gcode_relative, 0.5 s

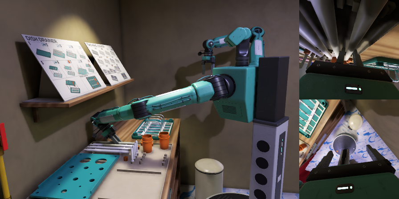R 399 -178 425, 0 0 -100, 0 -100 0, 110. L 566 548 22, -51 -39 -77, 61 -79 0, 25. Base. Camera -530 1232 546, 74 -64 -19, -66 -75 -4

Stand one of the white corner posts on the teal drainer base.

T2 G91 G1 X0.1 Y-0.2 Z8.9 A-0.1 B0.0 C-0.3 S9.4
